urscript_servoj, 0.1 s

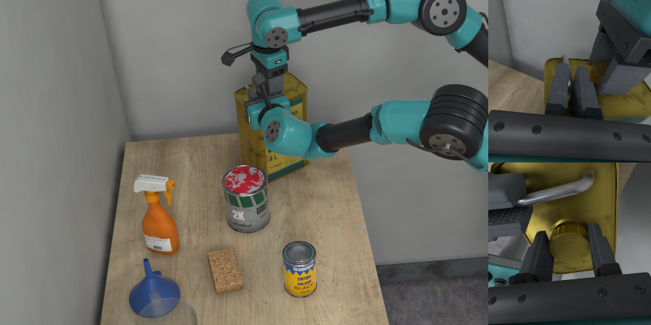R joints -14 45 55 -19 86 165, 750 -205 264, 0 0 -100, 52 -85 0, 42. L joints -21 50 86 -68 -42 -145, 781 -146 268, 43 -90 -6, -90 -43 1, 9. Camera 612 1257 1259, 11 -75 -65, -99 -9 -8
servoj([-0.2459, 0.7877, 0.9518, -0.3391, 1.4956, 2.8801]) # right
rq_move(141) # right
servoj([-0.3589, 0.8669, 1.5088, -1.1942, -0.7285, -2.5239]) # left
rq_move(231) # left

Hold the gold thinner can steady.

servoj([-0.2464, 0.7878, 0.9490, -0.3389, 1.4982, 2.8796]) # right
rq_move(113) # right
servoj([-0.3554, 0.8659, 1.5096, -1.2103, -0.7348, -2.5260]) # left
rq_move(255) # left
